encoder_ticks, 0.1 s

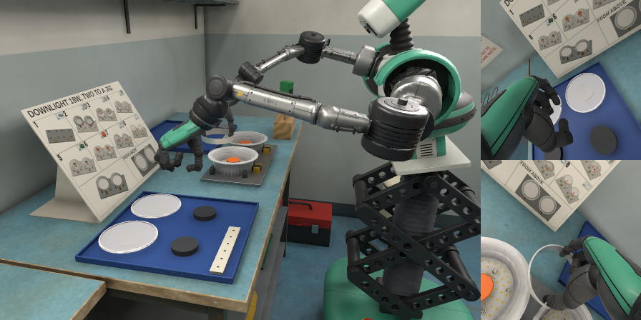R joints 119 9 -109 79 72 -61 71, 627 69 877, 1 -1 -100, 99 13 1, 48, tips 10 5 125, 19 93 126, 6 44 74, -10 40 66, -21 39 59. L joints 82 78 -60 91 72 -65 24, 591 468 904, -1 0 -100, -98 -18 1, 14, tips 17 -26 106, 18 -68 108, 6 -44 74, -10 -40 66, -21 -39 59. Torso joints 159. Base. Camera 279 1168 1229, 22 -91 -36, -97 -24 0
3404,2147,803,2944,2868,1357,2857,48,10,5,125,19,93,126,6,44,74,-10,40,66,-21,39,59,2983,2934,1367,3082,2866,1306,2316,14,17,-26,106,18,-68,108,6,-44,74,-10,-40,66,-21,-39,59,159,0,0,2048

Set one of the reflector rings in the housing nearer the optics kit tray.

3411,2136,813,2983,2888,1396,2804,64,9,-6,123,20,104,123,6,44,75,-9,40,66,-21,39,59,2984,2935,1368,3083,2866,1305,2317,15,17,-26,106,17,-68,108,6,-43,74,-10,-40,65,-21,-39,59,159,0,0,2048
